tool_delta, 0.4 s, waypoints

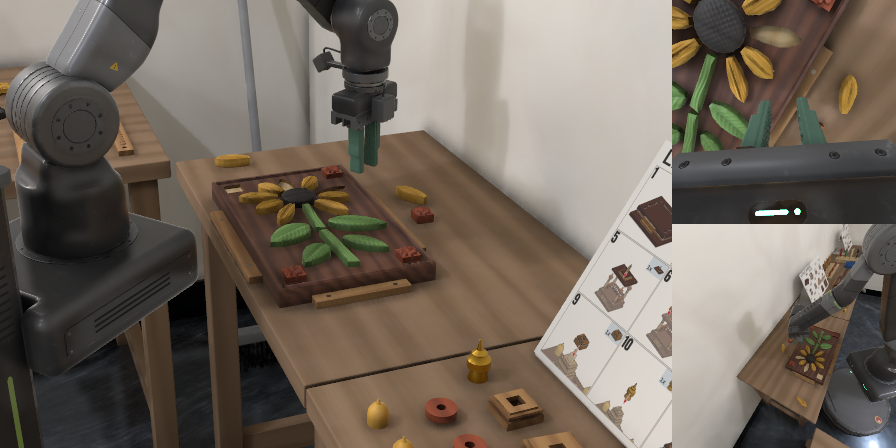R 45 586 1435, 0 100 0, 61 0 79, 27. Camera 679, 0 44 90, 100 0 0

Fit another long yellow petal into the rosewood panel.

R480588519500500509508
